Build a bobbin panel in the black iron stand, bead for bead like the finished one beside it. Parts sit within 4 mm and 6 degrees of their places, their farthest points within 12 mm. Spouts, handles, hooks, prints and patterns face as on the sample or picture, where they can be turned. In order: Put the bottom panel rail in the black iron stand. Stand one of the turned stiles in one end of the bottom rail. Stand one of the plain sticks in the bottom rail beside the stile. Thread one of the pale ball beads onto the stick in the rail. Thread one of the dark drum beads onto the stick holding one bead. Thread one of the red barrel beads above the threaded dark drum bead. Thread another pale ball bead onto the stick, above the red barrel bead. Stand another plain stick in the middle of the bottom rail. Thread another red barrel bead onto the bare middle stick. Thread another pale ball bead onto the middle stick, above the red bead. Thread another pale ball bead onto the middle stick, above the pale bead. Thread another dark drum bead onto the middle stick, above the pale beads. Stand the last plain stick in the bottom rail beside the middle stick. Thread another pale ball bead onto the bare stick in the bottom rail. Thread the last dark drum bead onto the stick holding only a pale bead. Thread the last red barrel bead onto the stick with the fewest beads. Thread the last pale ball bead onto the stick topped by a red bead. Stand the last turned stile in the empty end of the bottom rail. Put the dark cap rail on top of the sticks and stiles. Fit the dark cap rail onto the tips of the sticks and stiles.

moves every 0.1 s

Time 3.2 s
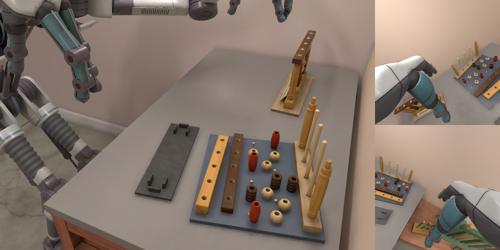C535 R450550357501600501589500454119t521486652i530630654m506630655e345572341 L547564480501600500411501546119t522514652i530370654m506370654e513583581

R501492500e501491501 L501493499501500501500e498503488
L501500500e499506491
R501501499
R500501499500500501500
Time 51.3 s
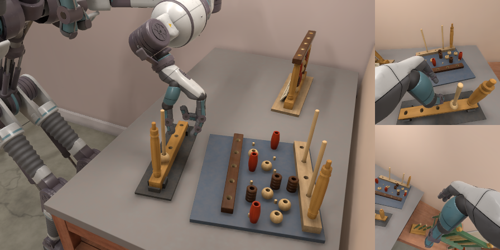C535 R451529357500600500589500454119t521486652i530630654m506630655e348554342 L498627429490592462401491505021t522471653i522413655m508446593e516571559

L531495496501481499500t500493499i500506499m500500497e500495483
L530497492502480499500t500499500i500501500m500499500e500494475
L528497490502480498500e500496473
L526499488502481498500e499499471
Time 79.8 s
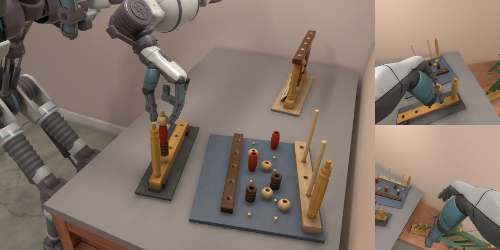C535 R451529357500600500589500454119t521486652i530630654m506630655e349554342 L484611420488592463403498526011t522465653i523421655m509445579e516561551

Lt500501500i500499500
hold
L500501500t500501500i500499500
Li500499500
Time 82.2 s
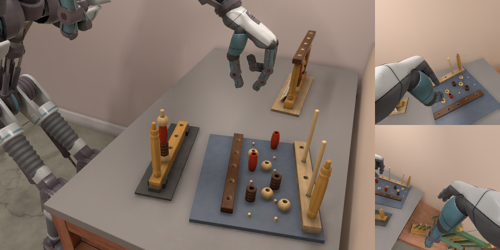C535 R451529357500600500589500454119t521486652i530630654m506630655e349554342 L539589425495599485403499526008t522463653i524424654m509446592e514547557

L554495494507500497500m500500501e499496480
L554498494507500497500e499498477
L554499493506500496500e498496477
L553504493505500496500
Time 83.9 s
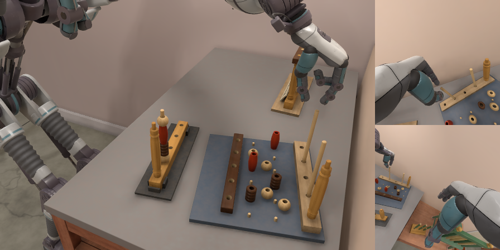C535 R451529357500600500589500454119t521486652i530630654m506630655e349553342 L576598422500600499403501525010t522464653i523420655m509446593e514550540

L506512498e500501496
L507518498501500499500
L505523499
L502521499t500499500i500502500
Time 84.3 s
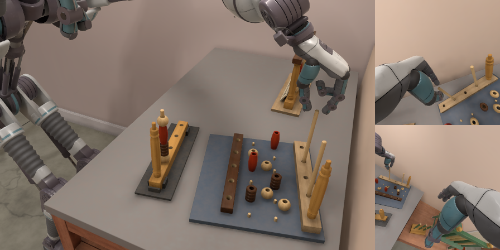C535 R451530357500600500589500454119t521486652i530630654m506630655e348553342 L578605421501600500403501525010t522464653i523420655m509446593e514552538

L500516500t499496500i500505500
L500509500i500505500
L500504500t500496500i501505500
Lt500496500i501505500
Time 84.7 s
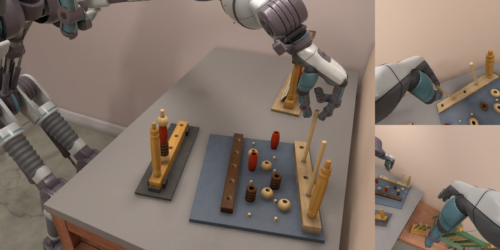C535 R451529357500600500589500454119t521486652i530630654m506630655e349553342 L579609421501600500403501525002t521459653i524426655m509446593e514555538

Lt500496500i500505500
Lt500496500i500505500
Lt500499500i500504500
L500496500t501498499i501504498m500500499
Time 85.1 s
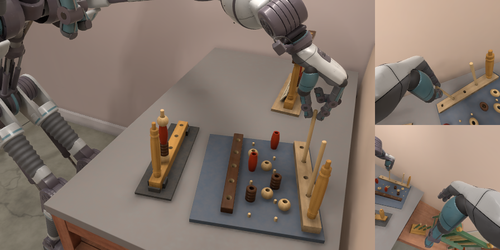C535 R451529357500600500589500454119t521486652i530630654m506630655e348553342 L579608421501600500403501525000t521457653i524430656m509446593e514555538

L500490500t501494498i501507497m500500496
L499480500t501490497i501508497
L495471501m500500496e499484503
L483468503m500500496e498480508
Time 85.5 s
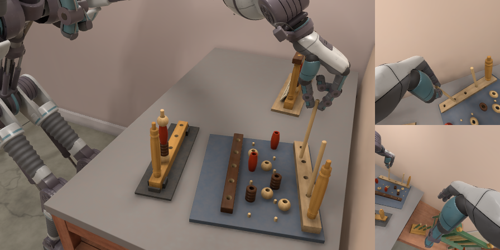C535 R451530357500600500589500454119t521486652i530630654m506630655e349554342 L577600421501600499403501525000t521456653i524431655m509445588e514552538

L470470505i501509497m500500496e499482512
L457476506m500500496e499485518
L449484508500500501500e500488517
L444491508m500500496e499489518
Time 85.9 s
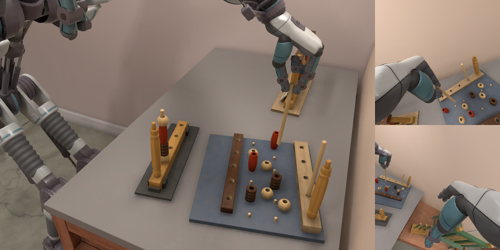C535 R451529357500600500589500454119t521486652i530630654m506630655e348553342 L559591424502600499403502525000t521456653i524431655m509445584e513545545

L444492508e499490514
L442497509t502492498m500500496e499492511
L443494508e498489509
L442497509m500499498
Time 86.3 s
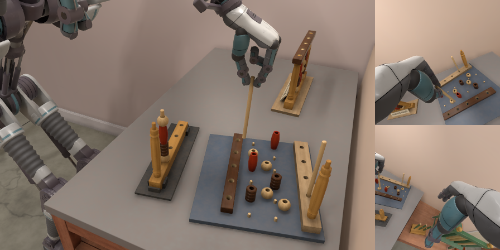C535 R451530357500600500589500454119t521486652i530630654m506630655e349553342 L535589427502600498403502525000t521456653i524431655m509445579e513541551

L443498509
L444498508e498492499
L443500508e498492497
L442501508e497490493
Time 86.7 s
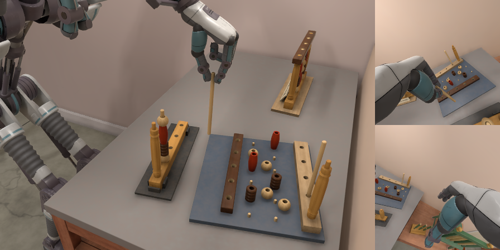C535 R451529357500600500589500454119t521486652i530630654m506630655e349553342 L515588430502600498403502525000t521456653i524431655m509444579e512538552

L443504508
L446508508
L451514507e499500486
L464521505502500501500e500502487
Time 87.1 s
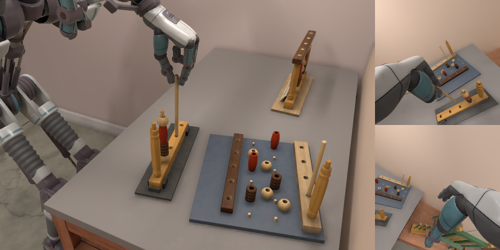C535 R451529357500600500589500454119t521486652i530630654m506630655e348553342 L493591433501600498403502525000t521456653i524431655m509444579e512537548

L477525503
L489522501
L497515500500500501500
L500507500
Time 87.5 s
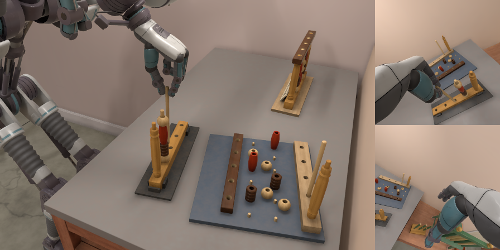C535 R451530357500600500589500454119t521486652i530630654m506630655e349553342 L487600434501600499403501526000t521456653i524431655m509444579e512540544

hold
L500500500
hold
hold
hold
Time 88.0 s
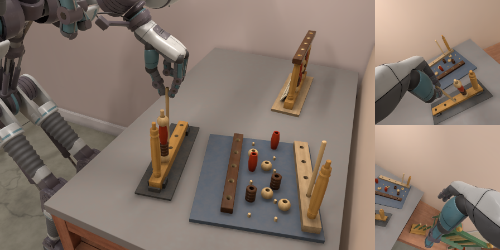C535 R451530357500600500589500454119t521486652i530630654m506630655e348553342 L487600434500600499403501526000t521456653i524431655m509444579e512541544

L501501500500500499500
L501503500499500498500
L501505500499500498500
L501506500499500498500
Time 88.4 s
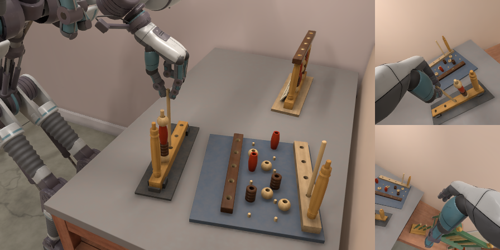C535 R451529357500600500589500454119t521486652i530630654m506630655e348553342 L487601434503600499403503526000t521456653i524431655m509444579e512541544

L501506500
L501506500
L500504500
hold
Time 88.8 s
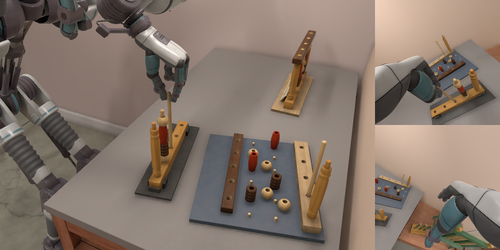C535 R451530357500600500589500454119t521486652i530630654m506630655e348553342 L488603434503600498403504526000t521456653i524431655m509444579e513542544

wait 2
L500502500t503487496i502513495
L500503500t503485495i502515494
L500503500t503484495
hold
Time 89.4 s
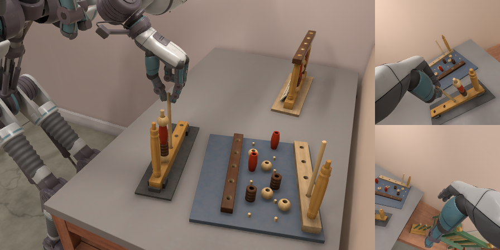C535 R451529357500600500589500454119t521486652i530630654m506630655e348553342 L487604434503600498403504526000t521456653i525432655m509444579e513543544

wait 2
L500501500t504477492i504523491
L500502500t504479492i504521491
Lt501493498i501507498
Lt500501500i500499500
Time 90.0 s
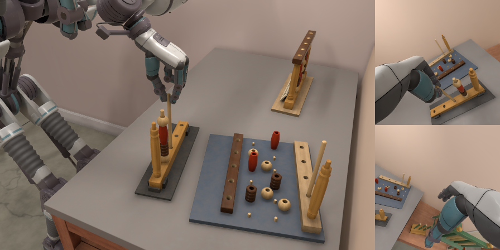C535 R451529357500600500589500454119t521486652i530630654m506630655e348553342 L487605434504600498403504526000t521455653i525431655m509444579e513543544

L500500500t500501500
L500499500t500501500i500499500
L501495500
L500491500t500503500i499497500e499493502
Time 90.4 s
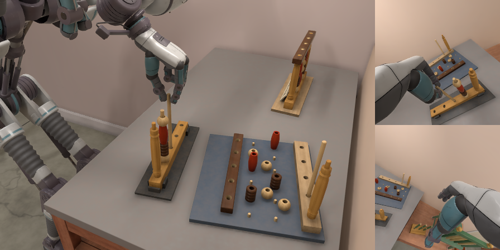C535 R451530357500600500589500454119t521486652i530630654m506630655e348553342 L487604434503600498403504526000t521457653i524429655m509444579e513543544

L498484501t501507500i499491499m500501503e498488503
L495479501t501507500m500500505e498488502
L489481503t500503500i499495500m500501510e497488499
L484489504
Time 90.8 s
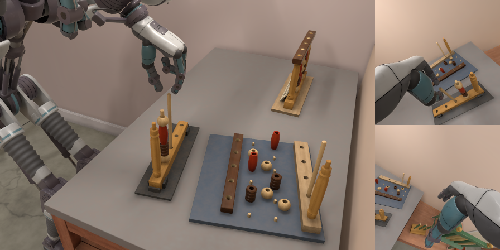C535 R451529357500600500589500454119t521486652i530630654m506630655e348553342 L486597434504600498403504526010t521464653i524421654m509445583e512538544

L487500504m500498505
L493506502m500500503
L497511501m500500503
L499512500
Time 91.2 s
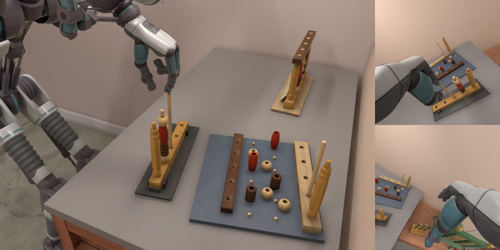C535 R451529357500600500589500454119t521486652i530630654m506630655e349553342 L481598436504600498403504526010t521464653i523421655m509445591e512538543

L500513500m500500502
L500513500i500499500
L500512500
L500511500
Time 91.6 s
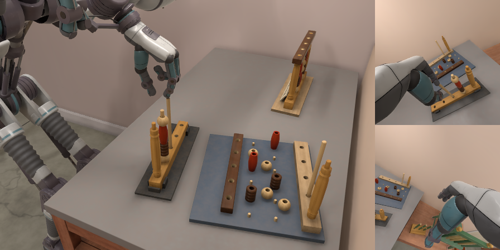C535 R451529357500600500589500454119t521486652i530630654m506630655e349553342 L481601436504600498403505526009t521464653i524423654m509445593e512541543

L501511500
L501511500i499495502
Li499494502
L501511500i499492503
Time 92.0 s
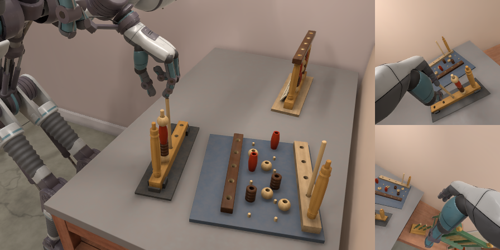C535 R450529357500600500589500454119t521486652i530630654m506630655e348554342 L481601436505600497403506526008t521464653i524425653m509445593e512541543

hold
Li498491503
hold
hold
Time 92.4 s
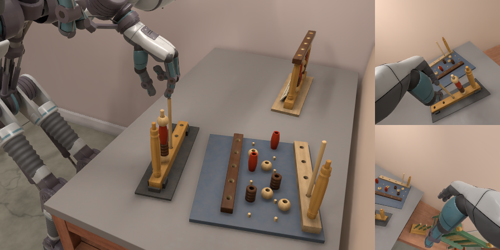C535 R450529357500600500589500454119t521486652i530630654m506630655e348554342 L481601435506600496404506525010t521464653i523420656m509445593e512541543

Li499495501
hold
L501512500
L501508500e501502501
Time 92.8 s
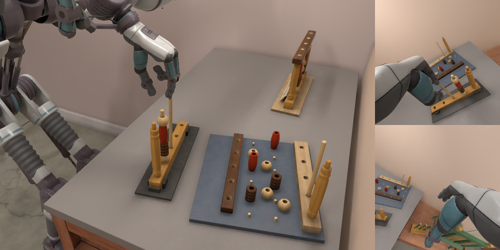C535 R450529357500600500589500454119t521486652i530630654m506630655e349554342 L481601435506600496404507526011t521463653i523418656m509445593e512541542

L501503500i500498500e500497502
L502492500
L503481500i500500499
L509477499500501502500i500502499
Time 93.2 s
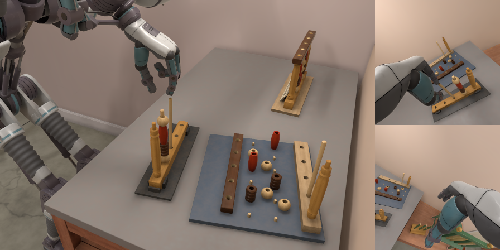C535 R451530357500600500589500454119t521486652i530630654m506630655e349554342 L482599435504600498403505526012t521464653i523417656m509445593e511538543

L517483499499502501500i500503499
L530496498497504502500e503507523
L541507497496507503500t500503501i500499500e505514532
L549516496495510504500t500506500i499495500e507525539
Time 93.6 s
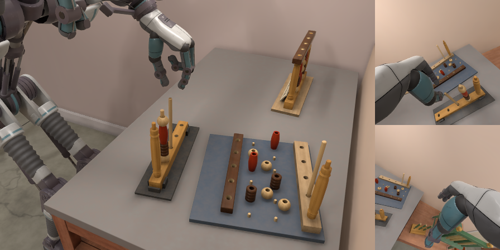C535 R450529357500600500589500454119t521486652i530630654m506630655e348553342 L492595434501600495405503531011t521464653i523419655m509445593e512540552

L553520496493512505500e506531542
L554524496491514506500e504535541
L553524495491515506500i500499500
L552525495491515505500
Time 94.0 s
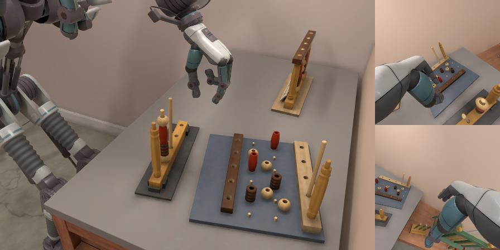C535 R451529357500600500589500454119t521486652i530630654m506630655e349553342 L514603432491599487413499549018t521469653i522415655m509445593e514553567

L552527495490515505500e500534525
L552529495490514506500e499530520
L551530494491513506500
L546532493492512504500
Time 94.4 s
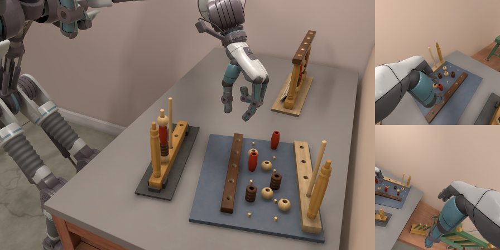C535 R451529357500600500589500454119t521486652i530630654m506630655e348553342 L534614430480596479425498566019t521469653i523415655m509445593e514565574

L539538492493511504500
L527536491494508503500
L514532492496504501500e500520494
L503523494e500511496
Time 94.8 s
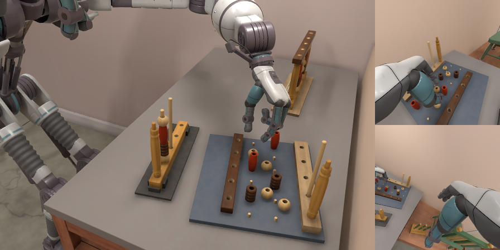C535 R451530357500600500589500454119t521486652i530630654m506630655e348553342 L546629426472593475433500574019t521469653i523415655m509445593e514576571

L499514496e500506498
L498507498500500500500e500503498
hold
hold
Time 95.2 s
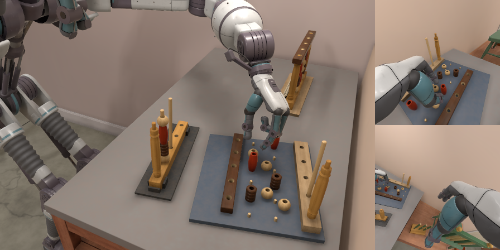C535 R451529357500600500589500454119t521486652i530630654m506630655e348553342 L545632425473593475433500575019t521469653i523415655m509445593e514578570

hold
hold
hold
L501502497
L503506494
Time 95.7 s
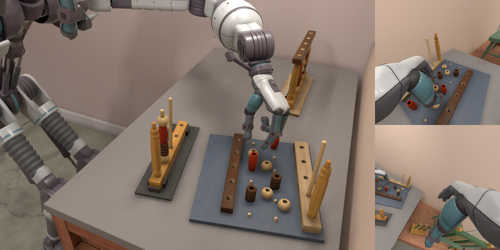C535 R451529357500600500589500454119t521486652i530630654m506630655e348553342 L546633425473593475433500574019t521469653i523415655m509445593e515578570

L502514491
L500521490500499500500
L496524490
L495522492t500499500i500502500e500507493
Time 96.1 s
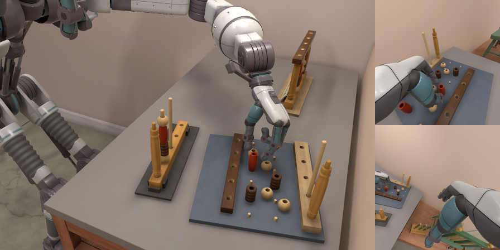C535 R451530357500600500589500454119t521486652i530630654m506630655e348553342 L546640421473593475433500574019t521469653i523415655m509445593e515582566

L495517496t500496500i500505500
L496510497
L498506499t501496500i501505500
Li501505500
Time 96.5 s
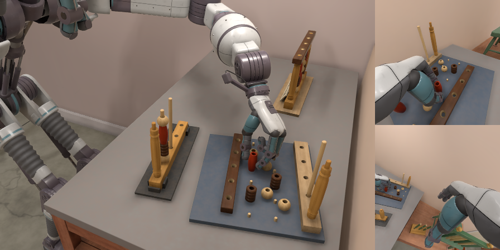C535 R451529357500600500589500454119t521486652i530630654m506630655e349554342 L544645420473593475433500574012t521465653i523420655m509445593e515583565

Lt500497500i501505500
Li500503500
L500499500t500501500
L500495500t500497499i500505498m500500499
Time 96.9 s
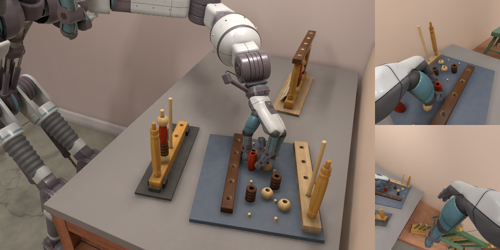C535 R451529357500600500589500454119t521486652i530630654m506630655e349554342 L544645420473593475433500574010t521464653i523422655m509445593e515583565

L499489500t501493498i501509497m500501496
L498479501t501491498i501509497
L496470503500499500500m500500496
L488461507500495500500m500500496e501478512
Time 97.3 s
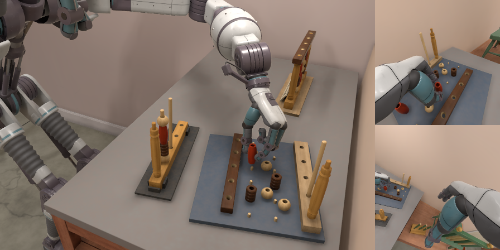C535 R451530357500600500589500454119t521486652i530630654m506630655e349554342 L543637420473593474432501574008t521464653i524424654m509446589e515580566

L478456513500492500500m500500496e500474519
L469456518500489500500i501507498m500500496e498476525
L464460522500488500500e497479524
L460463523500486501500m500500496e496480524
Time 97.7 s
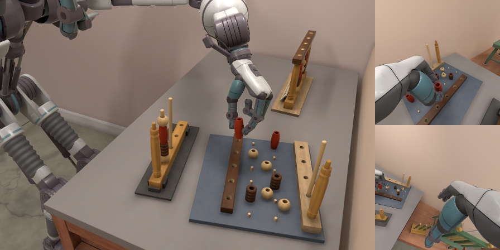C535 R451529357500600500589500454119t521486652i530630654m506630655e348553342 L532620427478593470422502563008t521464653i524424654m509446584e514571575

L459466523501485501500e497482518
L458466523501485501500m500500497e497481514
L456469523501486501500m500499497e497481509
L456467522501486500500e498479507
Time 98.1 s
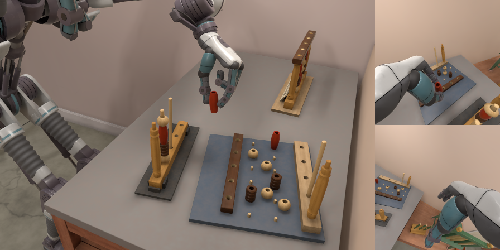C535 R451529357500600501589500454119t521486652i530630654m506630655e349553342 L515606436484592465410501545009t521464653i524424654m509445580e513563583

L455469522501487500500e498479499
L456473519502489501500e500480496
L459475514501491501500e500479491
L465488505502494501500e502486483
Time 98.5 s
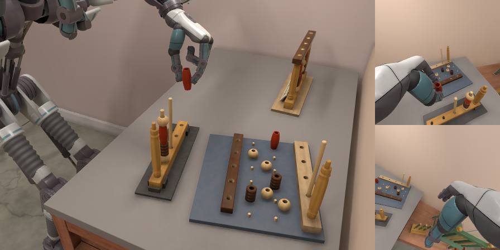C535 R451530357500600501589501454119t521486652i530630654m506630655e349554342 L497594444490592463404501529009t521464653i524424654m509445579e512556582

L474491495501497501500e502488478
L483501490502499501500e504496479
L491504489e503498483
hold
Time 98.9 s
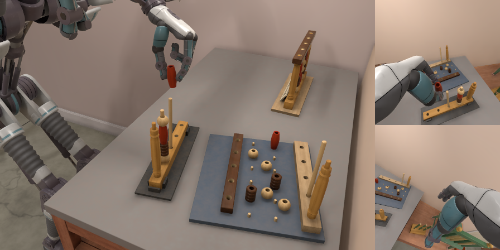C535 R451530357500600500589500454119t521486652i530630654m506630655e349553342 L490593441491593463403501526009t521464653i524424654m509445579e513552574

hold
L500500500
hold
hold
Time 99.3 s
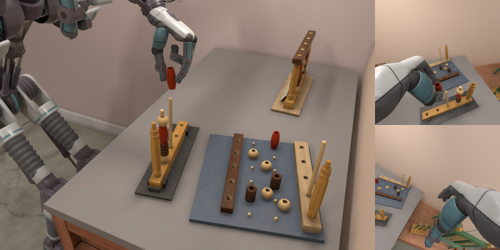C535 R451529357500600500589500454119t521486652i530630654m506630655e349553342 L489593441491593464403500526009t521464653i524424654m509445579e513552574

L500500500
hold
hold
L500501497500500501500
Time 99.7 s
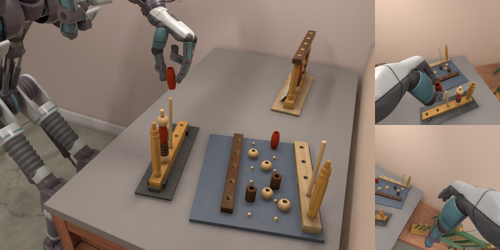C535 R451529357500600500589500454119t521486652i530630654m506630655e348553342 L489593440490593464403500526009t521464653i524424654m509445579e513552574

L500502494500500503500
L500504488501500505500
L500505485502500507500
L500507487502500506500
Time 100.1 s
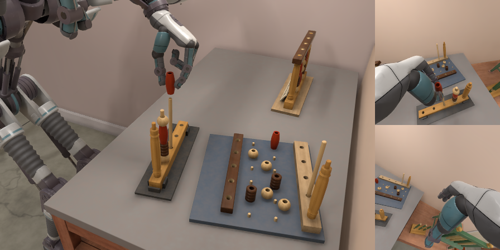C535 R451529357500600500589500454119t521486652i530630654m506630655e348553342 L489595436483592465404492526009t521464653i524424654m509445579e514554570

L500509493
L499510498500500501500
L499511500
L498516501e500506499
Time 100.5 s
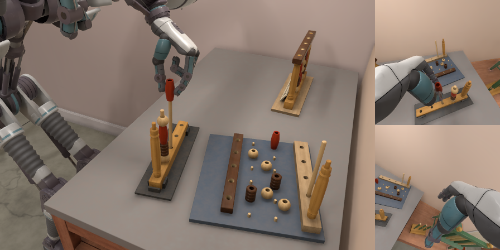C535 R451529357500600500589500454119t521486652i530630654m506630655e349553342 L489599435482592466404490526009t521464653i524424654m509445579e515556568

L498521500e501509501
L498529500e501514500
L499536500e501519499
L499542501e501523500
